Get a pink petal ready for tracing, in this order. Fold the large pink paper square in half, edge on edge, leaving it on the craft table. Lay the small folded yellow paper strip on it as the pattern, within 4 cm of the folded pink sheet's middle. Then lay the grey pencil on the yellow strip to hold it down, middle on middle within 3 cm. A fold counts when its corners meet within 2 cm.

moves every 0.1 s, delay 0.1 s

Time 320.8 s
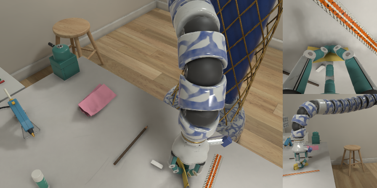C544 R530652330500600498463498407001t500493648i505503649m489506648e530565396

R500484501e499486500
R500477501e499481500
R500475501e499479500
R501478501e500480500
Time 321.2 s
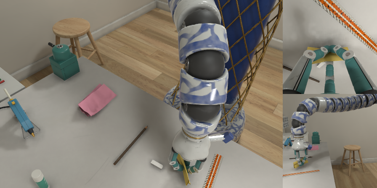C544 R530646330500600498463498407001t500494648i506502649m489506648e530560396

R501481501e500481499
R501483501e501482499
R501480501e500479499
R501480501e500479499
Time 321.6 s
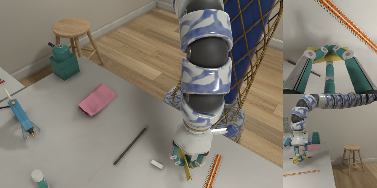C544 R530641330500600498463498407001t500494648i506502649m489506648e530556396

R500479501e500480499
R500478500e500478499
R501481500e500481499
R501486501e500486499
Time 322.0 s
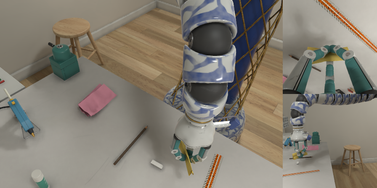C544 R530634330500600498463498407001t500494648i506502649m489506648e530549396

R501487501e500487500
R501488501e501488499
R501484501e501484499
R501483501e501481499
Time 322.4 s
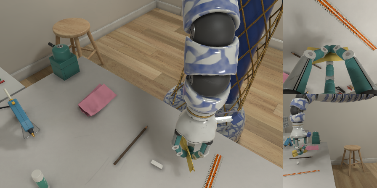C544 R530630330500600498463498407001t500494648i506502649m489506648e530545396

R500486501e501482498
R500492501e501489498
Re500495499
Re500499500
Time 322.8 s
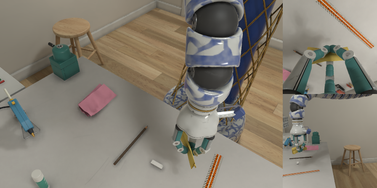C544 R530626330500600498463498407001t500494648i506502649m489506648e530539396

hold
hold
hold
R492501509500502500500
R484502517500505500500
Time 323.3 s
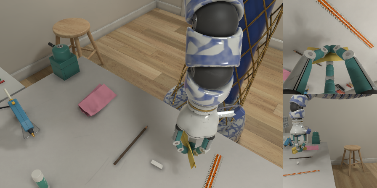C544 R530626330500600498463498407001t500494648i506502649m489506648e530539396

R476504524500508500500
R474503528500509499500
R472503530500510499500
R470504532500510500500m519489489
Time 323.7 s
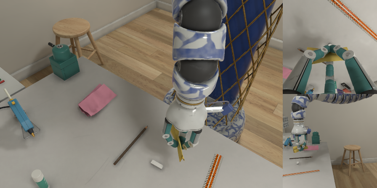C544 R523628337500600498455499410001t500494648i506502649m489506648e525551406

R467506535501511500500
R464505536501512500500
R460506540501513500500
R458507544501514500500
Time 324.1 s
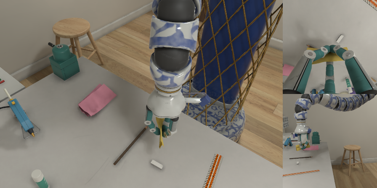C544 R513629347500600498446499416001t500494648i506502649m489506648e524559413

R454508548501515500500e497526528
R453509549501515500500e493519528
R452507548501515501500e490510526
R454509548502515500500e487507525
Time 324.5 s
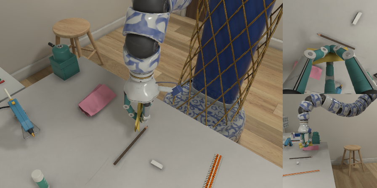C544 R498631361501600498433499426001t500494648i506502649m489506648e524568423

R454507547501515501500e487505522
R455508547501513500500
R455509548501512500500
R456509547501511500500
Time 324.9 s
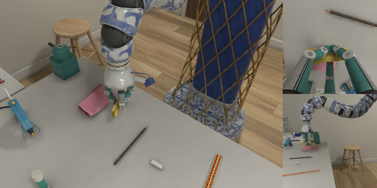C544 R481635379500600499421500439001t500494648i506502649m489506648e519572432

R457512547501511501500e484509519
R460516545501510501500
R465522538501509501500
R476529527
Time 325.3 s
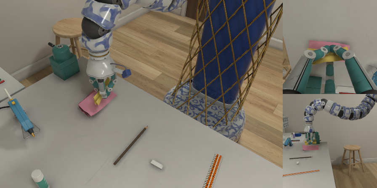C544 R468638392500600499415499448001t500494648i506502649m489506648e516575437

R487531515
R495527507500501500500
R499520503
R500511501e498499503
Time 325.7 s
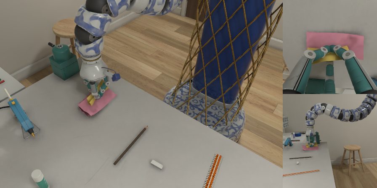C544 R461647399500600500412500452001t500494648i506502649m489506648e511581442

Re500495502
hold
hold
R500499500
